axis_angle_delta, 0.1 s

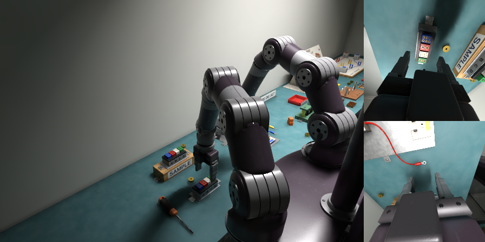R 447 -302 129, 0 0 -100, -100 -1 0, 54. L 422 -31 101, 0 0 -100, 100 0 0, 72. Base. Camera -140 566 817, 66 -56 -50, -67 -75 -4

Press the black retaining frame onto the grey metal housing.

right position: 0.0 0.0 0.0
left position: 0.0 0.0 4.0; rotation: 0.52 0.85 -0.01 0.3
